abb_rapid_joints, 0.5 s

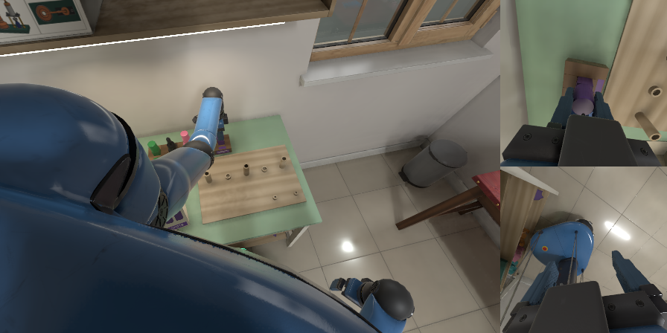R joints 7 -33 136 0 -103 -2, 230 -236 131, 0 0 -100, -8 -100 0, 94. L joints 28 38 49 0 -87 -76, 576 482 99, -1 0 -100, -74 -67 1, 35. Torso joints 731. Base. Head 30 59. Camera 88 33 891, 44 26 -86, 50 -87 0
T_ROB_R: MoveAbsJ [7.3,-33.1,135.7,-0.2,-102.7,-2.4], vmax, fine, tool0;
T_ROB_R: g_MoveTo 94.0;
T_ROB_L: MoveAbsJ [28.3,37.6,48.5,0.1,-86.5,-76.2], vmax, fine, tool0;
T_ROB_L: g_MoveTo 35.1;
Set_torso [731.4];
Set_base [0.0,0.0,0.0];
Set_head [30.1,59.4];

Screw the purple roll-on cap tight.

T_ROB_R: MoveAbsJ [7.1,-33.1,135.7,-0.2,-102.7,-2.3], vmax, fine, tool0;
T_ROB_L: MoveAbsJ [28.4,37.6,48.4,0.1,-86.5,-78.0], vmax, fine, tool0;
T_ROB_L: g_MoveTo 45.8;
Set_base [0.0,0.1,0.0];
